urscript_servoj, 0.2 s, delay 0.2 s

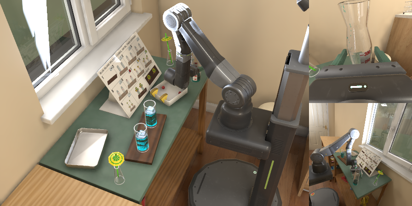R joints 17 60 116 -86 80 -4, 358 -324 114, -33 -93 -17, -94 34 0, 86. Torso joints 469. Base. Camera -104 1158 1220, 34 -66 -67, -91 -41 -6
servoj([0.2946, 1.0394, 2.0222, -1.5073, 1.4026, -0.0759])
rq_move(57)
set_torso([0.469])
set_base([0.000, 0.000, 0.0000])

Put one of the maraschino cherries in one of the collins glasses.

servoj([0.2519, 1.0323, 2.0214, -1.4634, 1.4069, -0.0834])
set_base([0.000, 0.000, 0.0003])
